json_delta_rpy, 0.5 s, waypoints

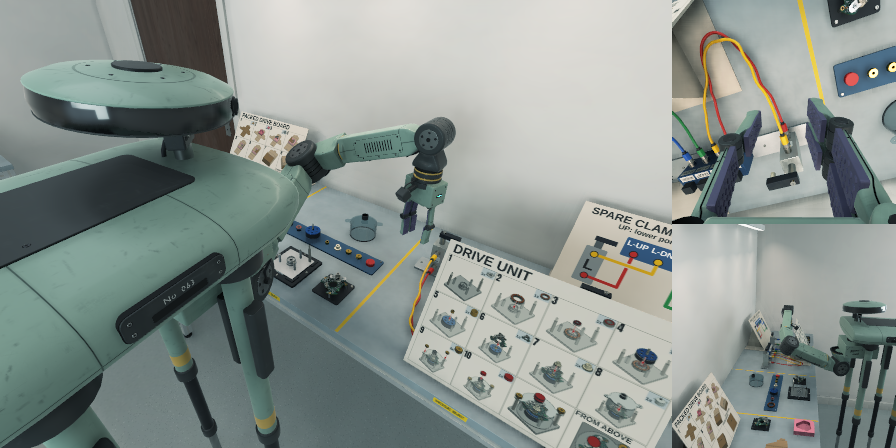R 554 -282 214, 0 0 -100, 41 91 0, 45. Base. Camera -143 -449 681, 72 42 -55, 51 -86 2

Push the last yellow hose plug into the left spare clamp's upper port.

{"done": true}
